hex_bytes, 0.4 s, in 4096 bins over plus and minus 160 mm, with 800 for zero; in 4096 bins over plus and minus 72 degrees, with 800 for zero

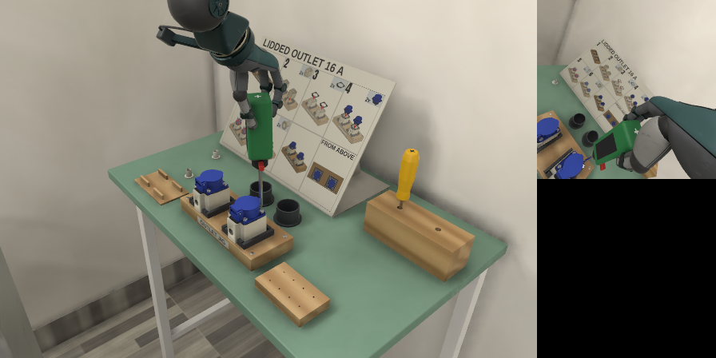R -16 331 716, 4 100 3, 64 -5 77, 38, tips 3 21 123, 25 72 126, 7 76 126. Base. Camera 608, 0 54 84, 100 -1 0

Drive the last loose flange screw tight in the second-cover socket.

7DA8257C480F80D827C4C800800800800800800800800800800800800
